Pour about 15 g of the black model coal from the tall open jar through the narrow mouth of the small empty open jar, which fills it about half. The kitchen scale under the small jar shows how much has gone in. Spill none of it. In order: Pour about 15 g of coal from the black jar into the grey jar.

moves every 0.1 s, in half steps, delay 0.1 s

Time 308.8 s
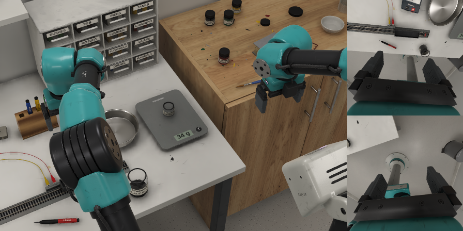C548 R572778513500600501593500537094 L435789505500600500593500537094

hold
R492504498497502501500
R482510496494506504500
R462520490487516509500
R440532486478526513500
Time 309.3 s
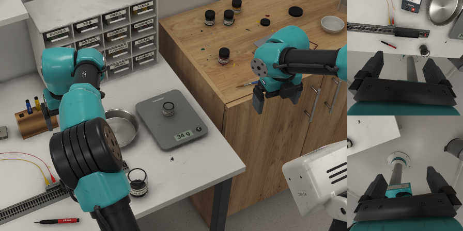C548 R570779512498600498594503534094 L435789505500600500593500537094

R419542482471532517500
R410548480468538520500
R406552478464542522500
R410550480464540522500
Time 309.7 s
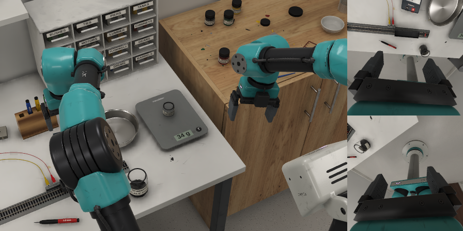C548 R552789508482596478598520506094 L435789505500600500593500537094

R410548482463542522500
R414546484462542523500
R419546487463542524500
R422546486463542524500
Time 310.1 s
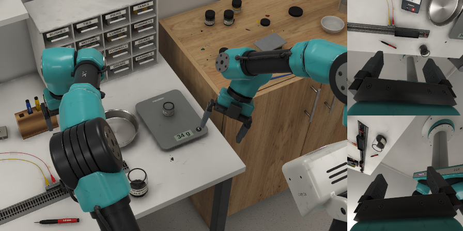C548 R533800503458582462590532469094 L435789505500600500593500537094

R428542489464542522500
R428542491464542522500
R435540492464542522500
R438542494463542524500
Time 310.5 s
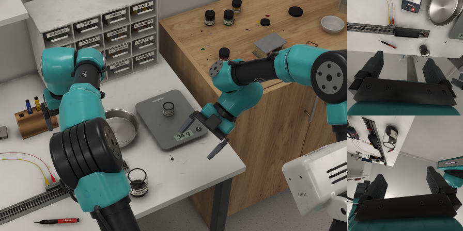C548 R517809501434563460570532436094 L435789505500600500593500537094

R442540496463544524500
R445540498463544524500
R452538498463544524500
R455538500464542522500
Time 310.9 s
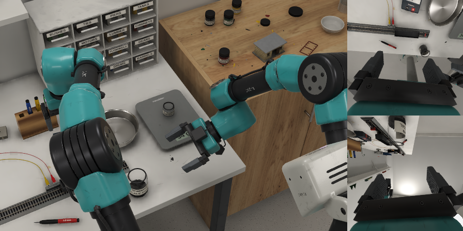C548 R504818499413540470540519410094 L435789505500600500593500537094

R460538500468538520500
R464540500471532517500
R473534500483520512500
R479532498493510505500
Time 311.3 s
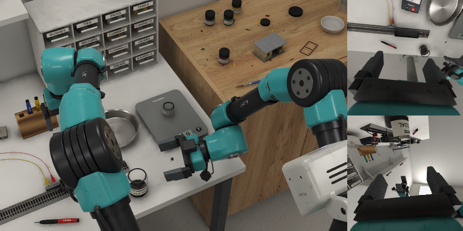C548 R495826499404523487514501401094 L435789505500600500593500537094

R487520498
R494510499
hold
hold
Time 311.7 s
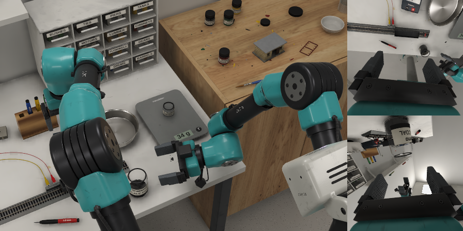C548 R493830499403521489512500401094 L435789505500600500593500537094

R500502500
R496510500
R487522500
R474538498
R463552497
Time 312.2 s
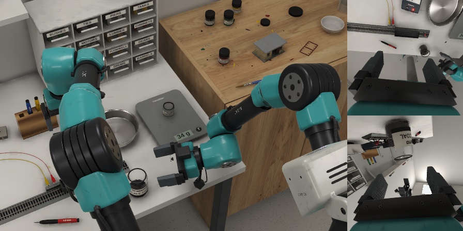C548 R492832499403521489512500401094 L435789505500600500593500537094

R453554497
R448546497
R449536495
R458524495500500500460
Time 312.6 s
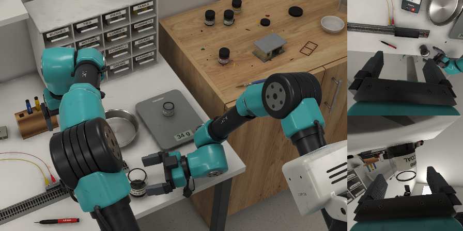C548 R482843498403521488512500401094 L435789505500600500593500537094

R468514497500500500460
R481506497500500500460
R492504498500500500460
R498502499500500500460
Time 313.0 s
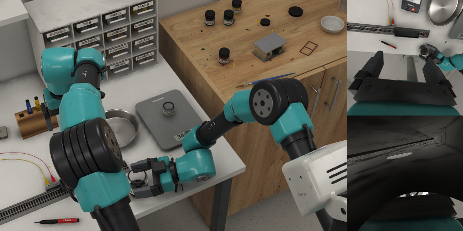C548 R475846497403521488512500401076 L435789505500600500593500537094

R499500502500500500460
R500498500500500500460
R500500500500500500490
R500500500500500500490
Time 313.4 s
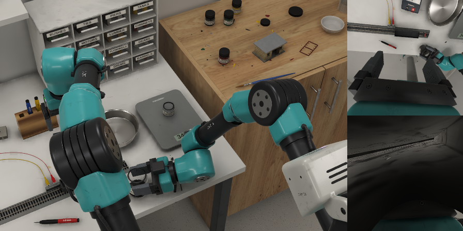C548 R474847497403521488512500401059 L435789505500600500593500537094

R500500500500500500490
hold
hold
R502488501
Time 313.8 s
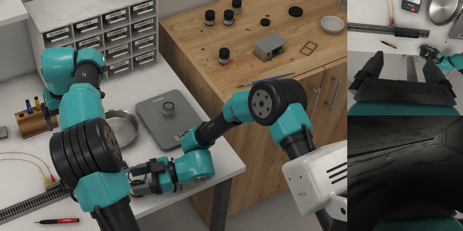C548 R474847497403521488512500401059 L435789505500600500593500537094

R501474503
R502452510
R504434520504500500500
R511422541522502500500
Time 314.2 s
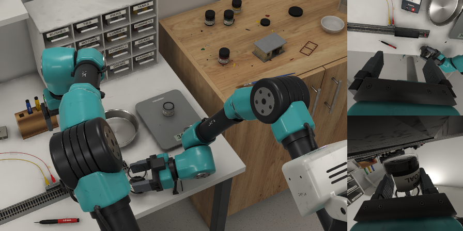C548 R475841498403521488512500401059 L435789505500600500593500537094

R517418564538504499500
R522430582546504498500
R525440597548504497500
R528456605547506499500
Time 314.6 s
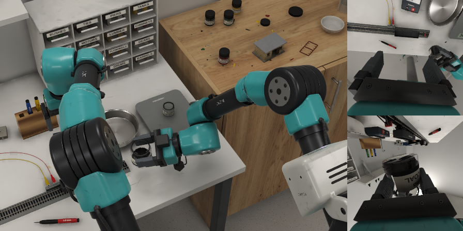C548 R478825511403523495510524403059 L435789505500600500593500537094

R531470609546506498500
R533482614544504497500
R534492615544504497500
R534504615545506495500
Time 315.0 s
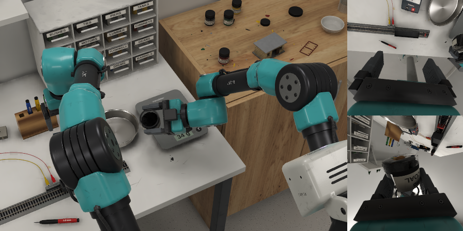C548 R484817534403524507508555417059 L435789505500600500593500537094

R534510615545506495500
R533518610545506495500
R534526608546506496500
R532532603547504494500
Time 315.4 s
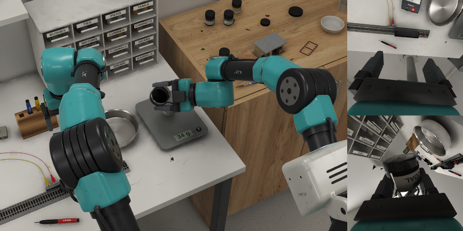C548 R492819559404523518508579440059 L435789505500600500593500537094

R531538591547504494500
R524536570540506495500
R517534551533506496500
R507522530523504498500
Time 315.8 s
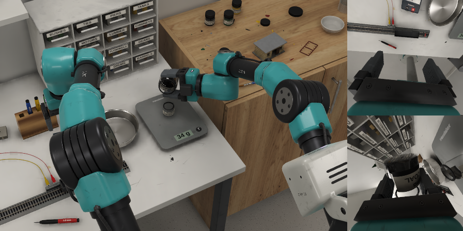C548 R498826579406519528510595469059 L435789505500600500593500537094

R505516516514502498500
R502506505
hold
hold
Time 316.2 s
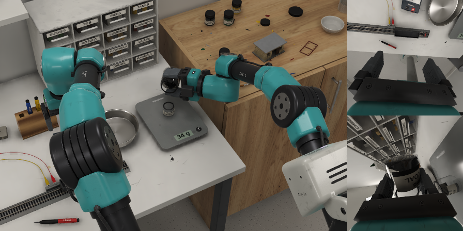C548 R499829583407516532511598481059 L435789505500600500593500537094

hold
hold
hold
hold
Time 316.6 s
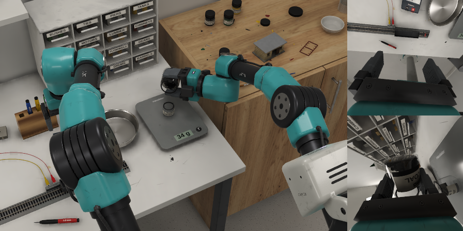C548 R499829583407516532510598481059 L435789505500600500593500537094

hold
hold
hold
hold
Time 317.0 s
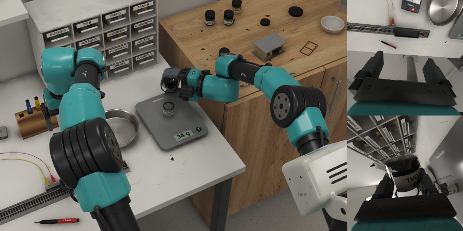C548 R499829583407516532510598481059 L435789505500600500593500537094

R500500500507500499500
R501502498514500498500
R502502496522500495500
R503504495529500496500
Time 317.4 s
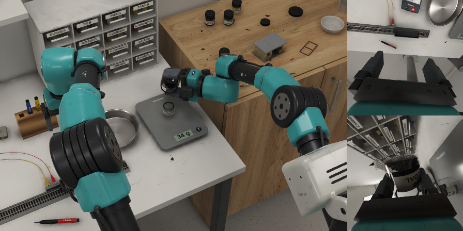C548 R499830583407515533511598486059 L435789505500600500593500537094

R503504495531500495500
R503506495531500495500
R501506494531500495500
R501510494529500496500
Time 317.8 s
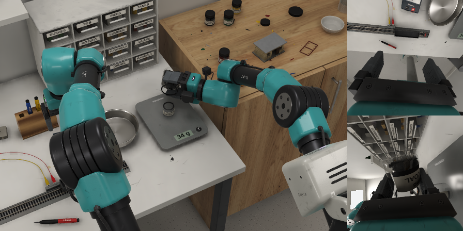C548 R499830582407511535515599508059 L435789505500600500593500537094

R500506496521500497500
R499504497514500498500
R499502497
hold
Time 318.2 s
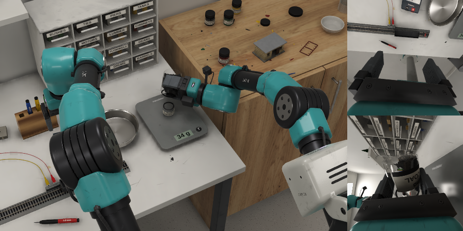C548 R499832581407507537517596524059 L435789505500600500593500537094

hold
hold
hold
hold
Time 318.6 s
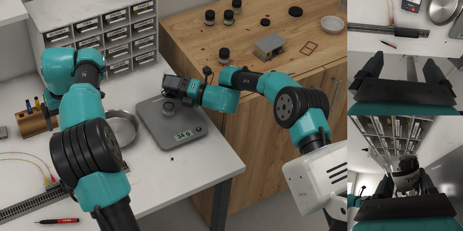C548 R499832581407507537517595525059 L435789505500600500593500537094

hold
R499496493526500497500
R498494486543500494500
R500500496513500497500
